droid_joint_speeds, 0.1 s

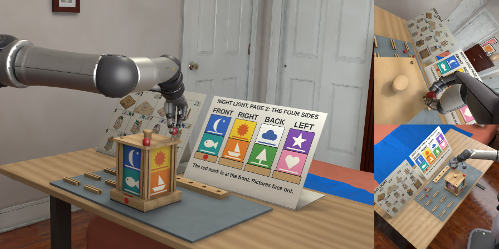R joints 109 98 69 101 -96 -52 6, 455 -437 221, 0 0 -100, 100 -1 0, 14, tips 12 24 104, 20 50 105, 5 52 105, -8 36 47. Torso joints 825. Base. Camera -929 -908 526, 94 29 -20, 30 -95 4

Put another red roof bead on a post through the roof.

[0.00, 0.00, 0.00, 0.00, 0.00, 0.00, 0.00, 1.00, 0.000, 0.000, 0.000, 0.000, 0.000, 0.000, 0.000, 0.000, 0.000, 0.000, 0.000, 0.000, 0.000, 0.000, 0.000, 0.00]
